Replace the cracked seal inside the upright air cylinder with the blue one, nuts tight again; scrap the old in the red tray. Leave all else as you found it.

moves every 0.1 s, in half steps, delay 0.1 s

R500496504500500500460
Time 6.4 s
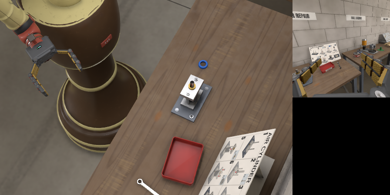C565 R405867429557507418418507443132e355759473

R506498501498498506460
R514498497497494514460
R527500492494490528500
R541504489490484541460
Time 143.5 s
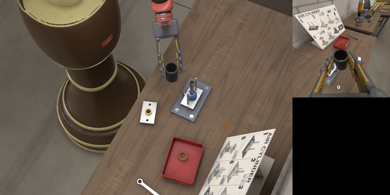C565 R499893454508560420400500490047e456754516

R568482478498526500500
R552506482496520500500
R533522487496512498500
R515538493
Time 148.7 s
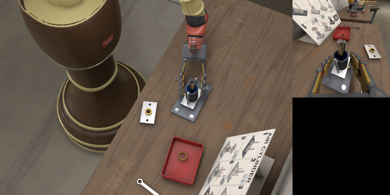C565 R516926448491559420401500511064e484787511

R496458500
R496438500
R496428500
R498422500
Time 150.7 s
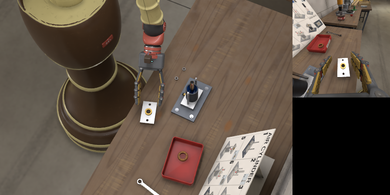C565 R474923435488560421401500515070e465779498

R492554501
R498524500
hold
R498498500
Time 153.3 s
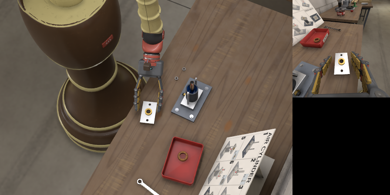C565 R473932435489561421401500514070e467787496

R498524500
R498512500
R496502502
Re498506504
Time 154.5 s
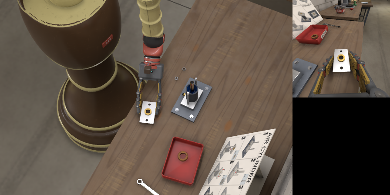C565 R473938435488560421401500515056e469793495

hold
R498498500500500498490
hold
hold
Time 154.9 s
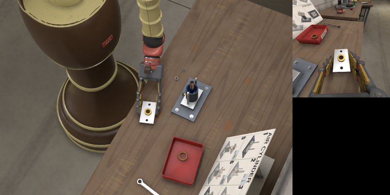C565 R473938435488560421401500515055e469792495

hold
hold
hold
R498480500
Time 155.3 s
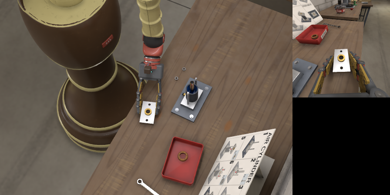C565 R473938435488560421401500515055e469792495

R498456500
R502420500500502498500
R506396502500504500500
R520378506500506500500
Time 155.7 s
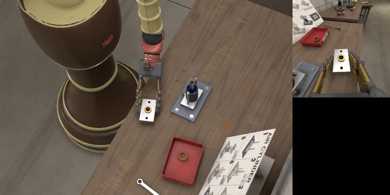C565 R473927435489561422401501515055e464779498

R531376509500508502500
R551380514498512502500
R565390517498516500500
R584406523500520500500
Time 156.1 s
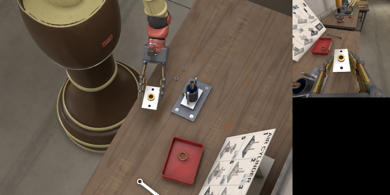C565 R480906438485561422402500519055e461764503

R596422528500524500500
R606448533500526500500
R608472533500524500500
R596500530498522500500
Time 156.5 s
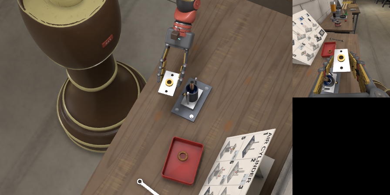C565 R499890444473561426406500535055e467757509

R576520524498516500500
R545534516498510500500
R521532508
R506520504500502498500
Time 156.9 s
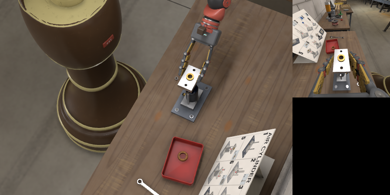C565 R516894449462560430412500547055e480767511

R500504502500500498500
hold
hold
hold
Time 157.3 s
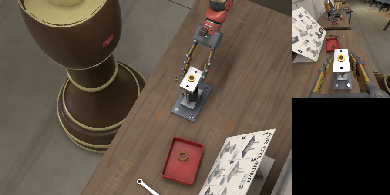C565 R517897449463561430412500547055e482769511

hold
hold
hold
hold
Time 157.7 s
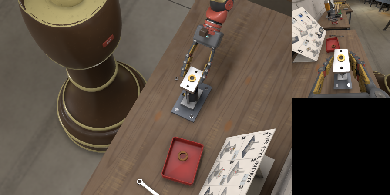C565 R517897449463561430412500547055e482770511

R496498502
R498502502
R498506500
R498506500
R496508500
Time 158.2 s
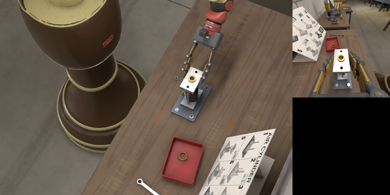C565 R517899449463561430412500547055e482770511

R496508500
R496508500
R498508502
R498508502
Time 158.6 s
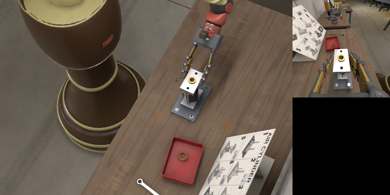C565 R517901449463561430412500547055e483772510

R496506500
R496506500
R496506500
R498508500
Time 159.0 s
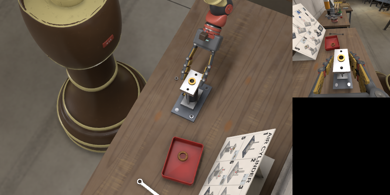C565 R517904449463561430412500547055e484774510

R498508500
R498508500
R496506500
R496508502
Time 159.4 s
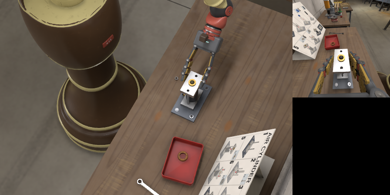C565 R517906449462561430412500547055e485776510

R496508502
R496508502
R498508500
R498508500
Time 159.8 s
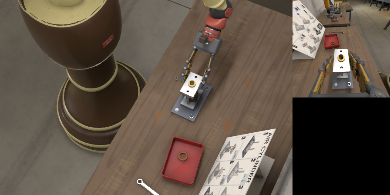C565 R517909449463560430412500547055e486778510

R498506500
R496506500
R496508500
R496508500
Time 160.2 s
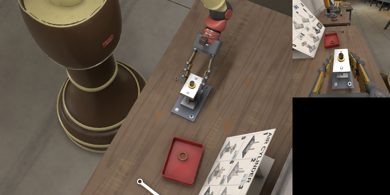C565 R517911449463561430412500547055e487780510

R498508500
R498504502
hold
hold
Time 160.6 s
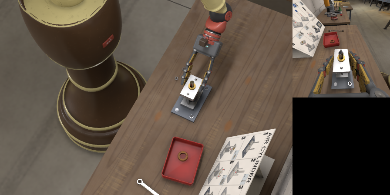C565 R517913449462560430412500547055e488782510

R496496500
hold
R496498500500500500515
hold
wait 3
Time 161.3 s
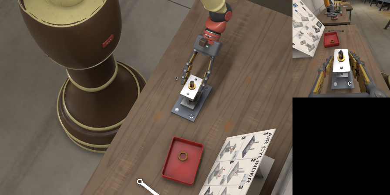C565 R517913449462560430412500547055e488782509

hold
hold
hold
hold
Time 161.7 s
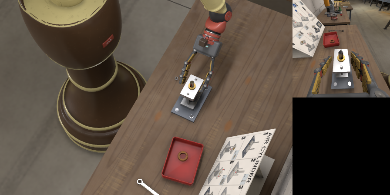C565 R517913449463560430412500547070e488782509

R498496500
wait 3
R496478500
R496456500
R498436500
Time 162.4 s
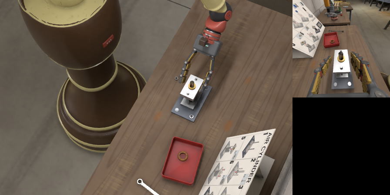C565 R517911449463560430412500547070e488781510

R496430502500500500460
R496436506502502494460
R493448513507508489460
R489464531516516473500
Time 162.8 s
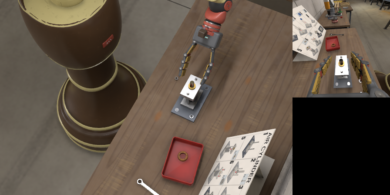C565 R517898450464563431412502548070e482770511

R488478551526526458500
R482498569537540445460
R477520580545550442464
R479544583549554444500
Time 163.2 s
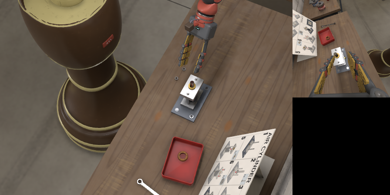C565 R514897464477587457432517571040e467753510

R485562579548552452500
R488588567545546462500
R491604555541540471500
R491610537530528480500
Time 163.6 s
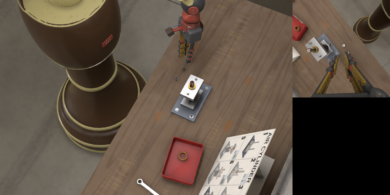C565 R512911477493599487461509592022e463752506

R492604523519518488500
R491582511
R494554505504504496500
R496526502
